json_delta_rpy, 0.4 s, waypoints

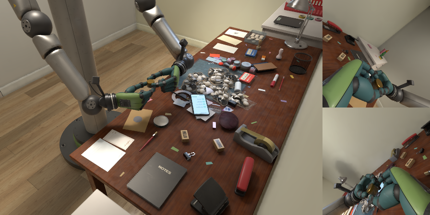R 564 58 124, -24 97 2, 97 24 3, 13, tips 15 28 124, 15 66 125, 7 45 62, -10 43 56, -22 42 51. L 565 74 137, -27 -96 -1, -96 27 1, 14, tips 15 -27 125, 15 -68 126, 6 -43 74, -10 -40 66, -22 -39 59. Camera 1168 -361 648, -59 47 -65, 62 79 0

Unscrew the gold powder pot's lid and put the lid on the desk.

{"right": {"position": {"x": 0.2, "y": 0.1, "z": 0.2}, "grip": 0.00, "thumb": {"thumb_x": 2.0, "thumb_y": 17.2, "thumb_z": -4.9}, "index": {"index_x": 2.9, "index_y": -18.6, "index_z": -5.9}, "middle": {"middle_x": 0.0, "middle_y": 0.1, "middle_z": 0.0}, "ring": {"ring_x": -0.4, "ring_y": -0.2, "ring_z": 0.2}, "little": {"little_x": 0.6, "little_y": -0.8, "little_z": 0.1}}, "left": {"position": {"x": 0.0, "y": 0.0, "z": -0.1}, "grip": 0.00, "thumb": {"thumb_x": 1.9, "thumb_y": -20.9, "thumb_z": -6.2}, "index": {"index_x": 3.2, "index_y": 20.6, "index_z": -7.0}, "middle": {"middle_x": 0.0, "middle_y": 0.0, "middle_z": -3.0}, "ring": {"ring_x": 0.0, "ring_y": 0.0, "ring_z": -3.0}, "little": {"little_x": 1.1, "little_y": -1.0, "little_z": -3.3}}}
